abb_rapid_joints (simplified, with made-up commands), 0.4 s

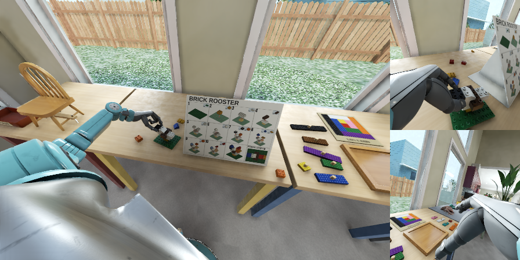R joints 31 13 13 128 -6 -78 41, 571 -393 313, 70 1 -71, 51 -70 50, 96, tips 15 -12 123, 21 106 124, 4 106 125. L joints 3 53 19 69 107 -64 -19, 447 508 82, 11 -70 -70, -99 -16 0, 17, tips 16 -24 124, 16 -68 126, 6 -44 63. Torso joints 250. Base. Head 36 46. Camera 156 47 584, 56 41 -72, 59 -81 0
T_ROB_R: MoveAbsJ [31.0,12.6,13.3,128.0,-6.2,-77.8,40.9], v10, fine, tool0;
T_ROB_R: g_MoveTo 96.0;
T_ROB_R: Set_thumb [15.0,-12.0,123.1];
T_ROB_R: Set_index [21.2,105.6,124.2];
T_ROB_R: Set_middle [4.1,106.3,125.3];
T_ROB_L: MoveAbsJ [2.9,53.3,18.6,68.6,107.2,-64.2,-19.0], v10, fine, tool0;
T_ROB_L: g_MoveTo 17.2;
T_ROB_L: Set_thumb [15.8,-24.0,124.3];
T_ROB_L: Set_index [15.6,-68.4,125.5];
T_ROB_L: Set_middle [6.3,-44.1,63.0];
Set_torso [250.5];
Set_base [0.0,0.0,0.0];
Set_head [36.0,46.1];

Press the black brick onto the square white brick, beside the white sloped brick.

T_ROB_L: MoveAbsJ [1.2,54.6,20.3,71.3,107.4,-64.3,-16.3], v50, fine, tool0;
T_ROB_L: g_MoveTo 25.3;
T_ROB_L: Set_thumb [15.7,-18.2,124.3];
T_ROB_L: Set_index [15.6,-75.1,125.5];
T_ROB_L: Set_middle [6.3,-43.1,68.5];
Set_base [0.0,0.1,0.0];
